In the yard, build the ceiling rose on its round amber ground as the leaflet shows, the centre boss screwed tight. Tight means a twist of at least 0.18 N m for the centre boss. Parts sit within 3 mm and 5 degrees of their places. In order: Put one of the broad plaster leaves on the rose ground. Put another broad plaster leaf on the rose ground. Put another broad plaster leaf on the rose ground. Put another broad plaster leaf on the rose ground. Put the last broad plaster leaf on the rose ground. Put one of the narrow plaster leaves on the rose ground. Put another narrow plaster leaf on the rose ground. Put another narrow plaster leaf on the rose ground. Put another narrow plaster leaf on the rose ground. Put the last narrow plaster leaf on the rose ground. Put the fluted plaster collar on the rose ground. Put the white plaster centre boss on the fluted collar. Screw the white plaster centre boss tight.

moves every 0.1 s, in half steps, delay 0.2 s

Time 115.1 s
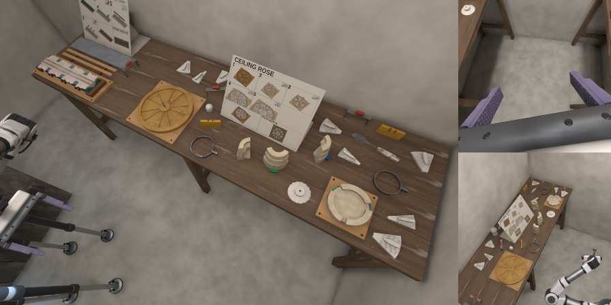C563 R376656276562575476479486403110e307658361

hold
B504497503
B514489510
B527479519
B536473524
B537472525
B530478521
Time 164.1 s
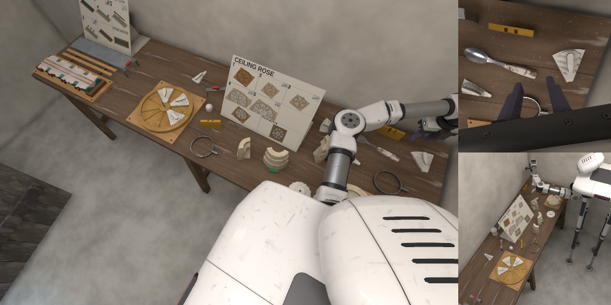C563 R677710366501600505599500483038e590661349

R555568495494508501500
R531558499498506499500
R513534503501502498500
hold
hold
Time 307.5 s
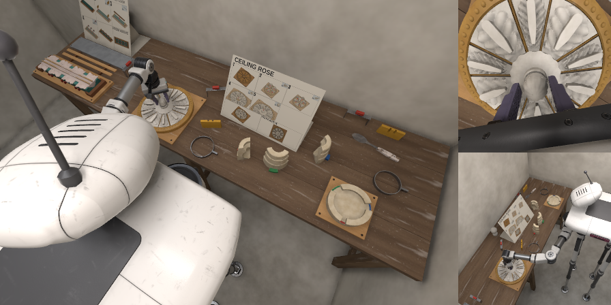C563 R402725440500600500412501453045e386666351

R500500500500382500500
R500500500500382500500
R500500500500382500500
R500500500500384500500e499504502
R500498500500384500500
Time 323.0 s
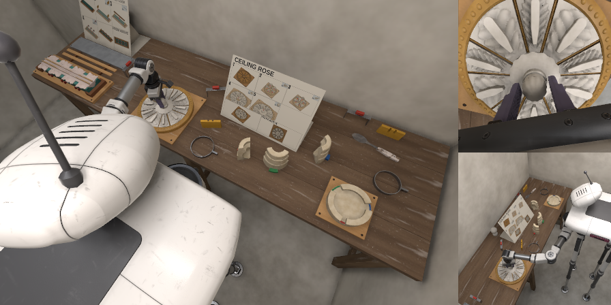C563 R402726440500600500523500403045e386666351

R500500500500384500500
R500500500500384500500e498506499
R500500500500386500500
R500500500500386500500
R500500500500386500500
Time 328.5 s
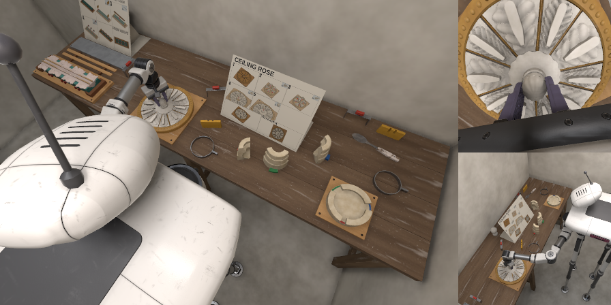C563 R402726440500600500411500455035e386665351

R503500500500534500500
hold
hold
R501500498500500500510
hold
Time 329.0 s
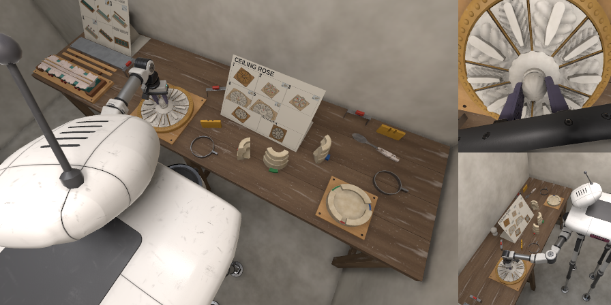C563 R402726440500600500400500499035e386665351

hold
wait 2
R500500500
R500500500500496500500
R500500500500462500500
R500500500500418500500
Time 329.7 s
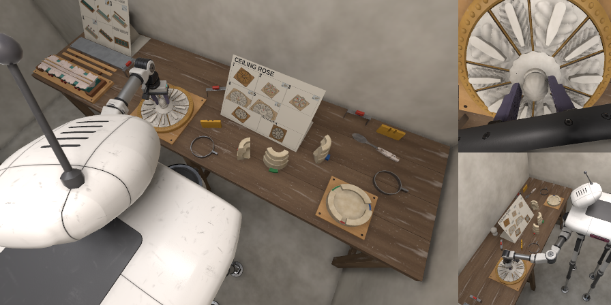C563 R402726440500600500400500498045e386665351

R500500500500392500500e498508499
R500500500500386500500
R500500500500384500500
R500500500500384500500
R500500500500384500500
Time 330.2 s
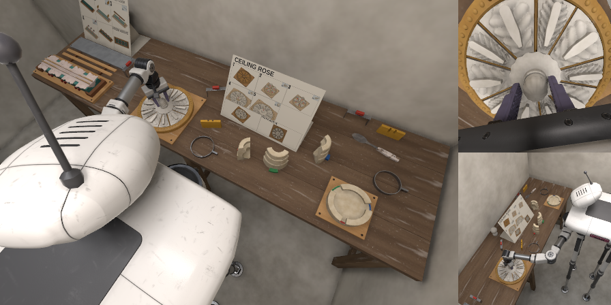C563 R402726440500600500430500428045e386666351

R500500500500384500500
R500500500500382500500
R500500500500382500500e498506499
R500500500500384500500
R500500500500384500500
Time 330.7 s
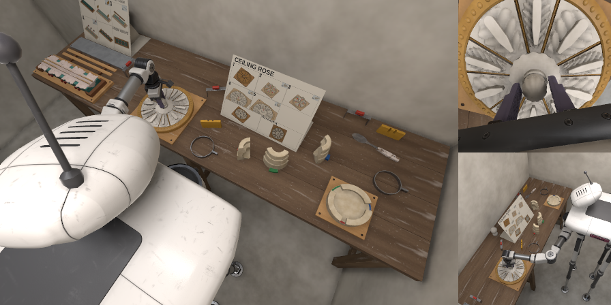C563 R402726440500600500527500404045e386666351

R500500500500384500500
R500500500500384500500
R500500500500384500500
R500500500500384500500
R500500500499384502500
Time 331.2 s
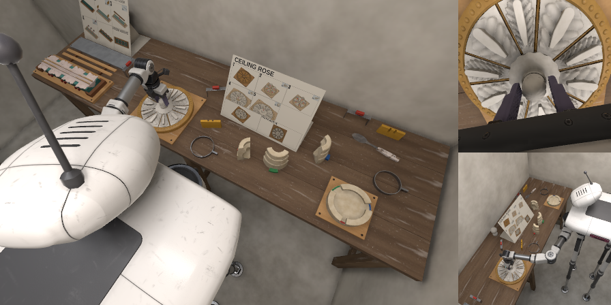C563 R402726440501600500596499473045e386666351

R500500500499384502500e500506500
R500500500502384501500
R500500500502384501500
R500498500500384500500
R500500500498386499500
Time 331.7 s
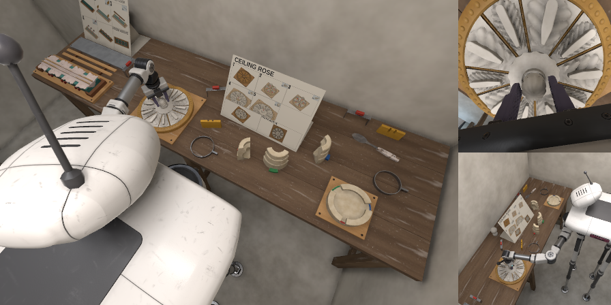C563 R402726440500600501572499569045e386666351

R500500500500420500500
R500500500500464500500
hold
R500500500500500500460
R500500500500502500460
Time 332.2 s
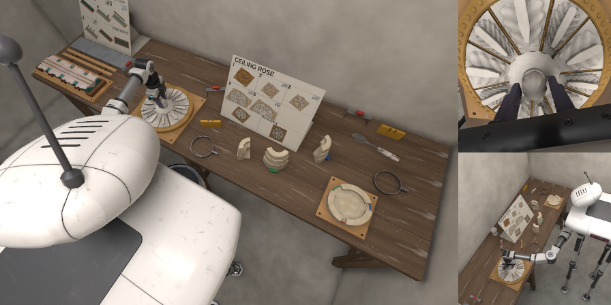C563 R402726440501600500513500599045e386666351

R500500500500502500460
hold
R500500500500500500464
hold
R500500500500502500500
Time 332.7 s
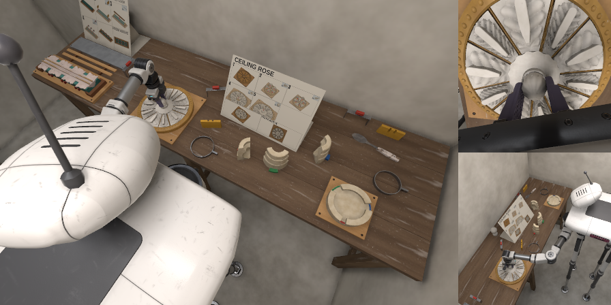C563 R402726440501600500514500599035e386666351

R500500500500536500500
R500500500500580500500
R500500500500608500500
R500500500500614500500
R502500501500614500500
R502500501500614500500
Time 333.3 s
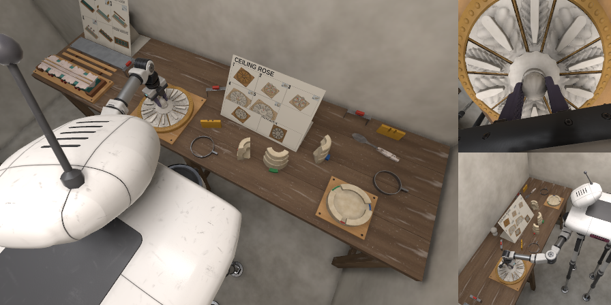C563 R402726440501600500579499561035e386666351

R502500501500616500500
R502500501500616500500
R502500501500614500500
R502500501500614500500
R502500501500616500500
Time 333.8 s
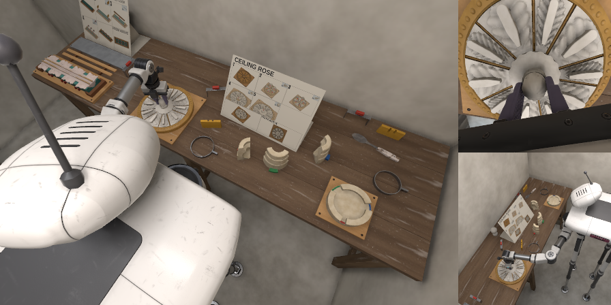C563 R402726440500600500597500475035e386665351

R503500502500616500500
R503500502500614500500
R504500501500614500500
R504500501501616498500
R504500501501614498500
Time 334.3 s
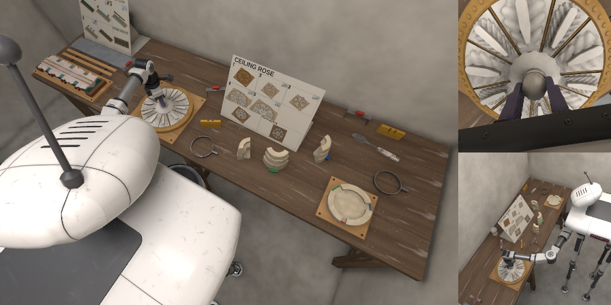C563 R401726440500600500529500404035e386665351

R503500500500596500500
R503500500500574500500e499508502
R503500500498562499500
R503500500498558499500
R504500498498556499500
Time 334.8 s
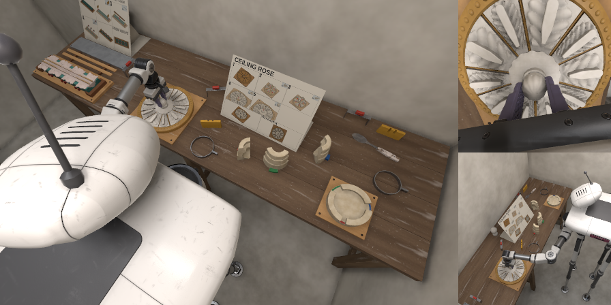C563 R401726440500600500453500412035e386666351

R504500498500556500500
R504500498500556500500
R500500500500494500500
hold
hold
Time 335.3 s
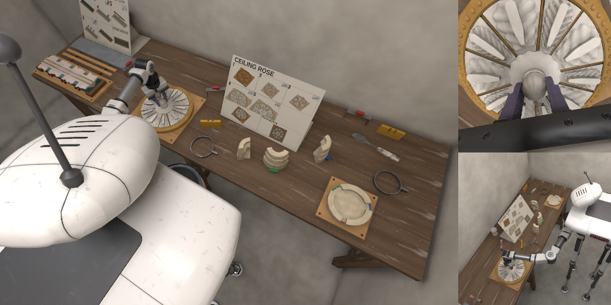C563 R402726440500600501425500434035e386666351

hold
hold
R500500500500514500500
R500500500500526500500
R500500500500522500500
hold
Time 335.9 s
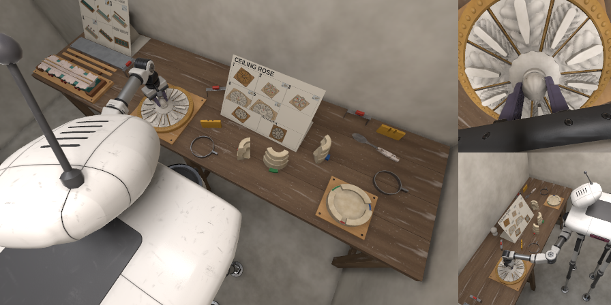C563 R402726440500600501427500432035e386666351

R500500500500504500500
hold
hold
R500500500500502500521
hold
hold
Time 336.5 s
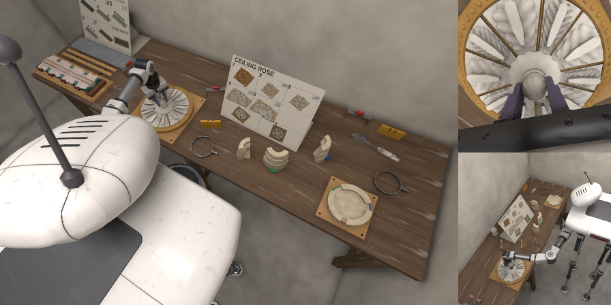C563 R402726440500600501422500437035e386666351

hold
hold
hold
R500486500
R500460500
R500434500
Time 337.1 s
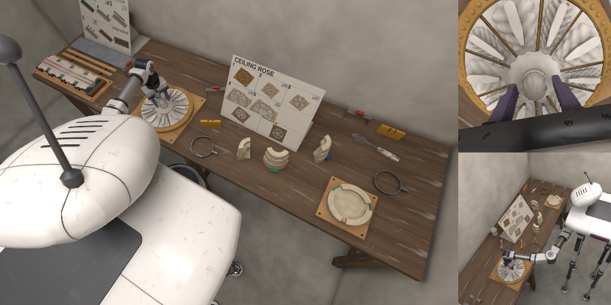C563 R402726440500600500422500438056e386666351

R500418500
R501412496
R504412488
R511422470
R520436449
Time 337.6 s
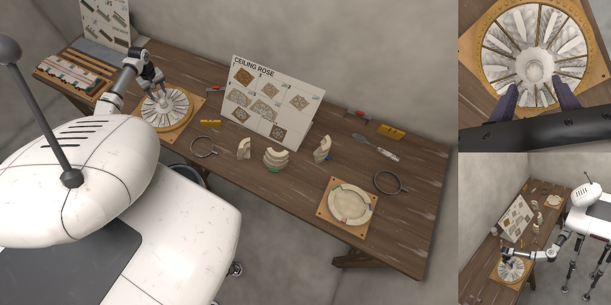C563 R402708440500600501422500438056e386655350

R523454439
R521468445
R514482463
R507492482
hold
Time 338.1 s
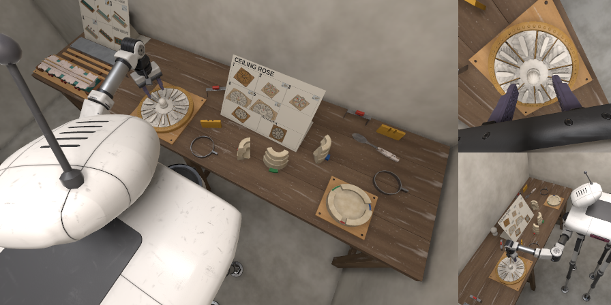C563 R407694428500600501422500438056e382649341

hold
hold
hold
hold
hold
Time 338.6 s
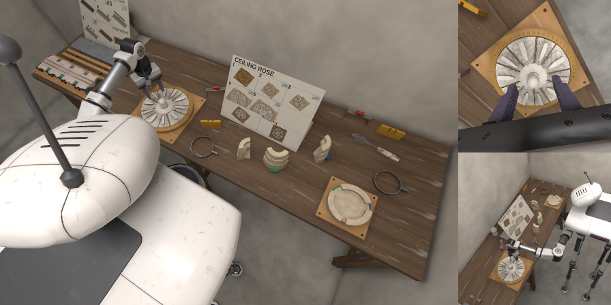C563 R407694426500600501422500438056e381649341

hold
hold
hold
hold
hold
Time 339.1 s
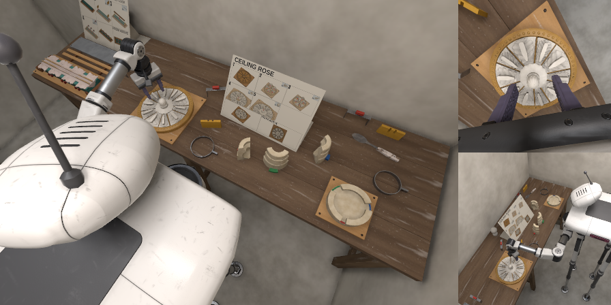C563 R407694426500600501422500438056e381649341

done
